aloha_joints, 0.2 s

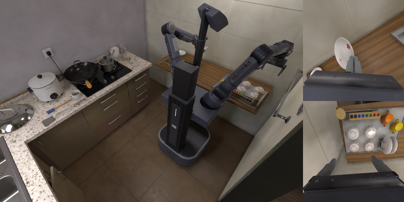R joints 2 11 -14 83 -15 72 -12, 463 -385 1017, 17 0 -99, 2 100 1, 110. L joints 48 15 54 116 119 -22 3, 522 232 947, 67 -13 -73, -52 -79 -32, 2. Torso joints 421. Base. Camera -914 -439 1782, 49 50 -72, 69 -73 -3
[0.844, 0.270, 0.939, 2.018, 2.076, -0.388, 0.058, 0.02, 0.027, 0.186, -0.237, 1.455, -0.254, 1.251, -0.217, 1.00, 0.421, 0.000, 0.000, 0.000]

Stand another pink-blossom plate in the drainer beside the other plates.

[0.758, 0.293, 0.951, 2.042, 2.119, -0.359, 0.204, 0.00, 0.027, 0.186, -0.237, 1.455, -0.253, 1.251, -0.217, 1.00, 0.421, 0.000, 0.000, 0.000]
